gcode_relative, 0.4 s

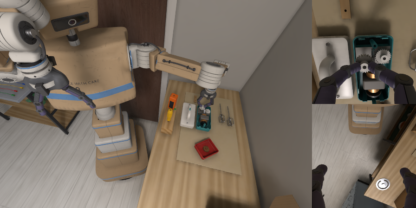R 284 -11 471, 0 0 -100, 0 100 0, 126, tips 0 -74 146, 0 74 147. L 102 646 97, 0 1 -100, 43 90 1, 10, tips 0 15 145, 0 -12 146. Base. Camera 600 197 838, -60 15 -78, 21 98 3

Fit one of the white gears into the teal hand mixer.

T1 G91 G1 X0.3 Y-0.6 Z-0.1
T2 G91 G1 X-1.5 Y-0.7 Z-12.4 A0.0 B0.0 C0.0 S0.0
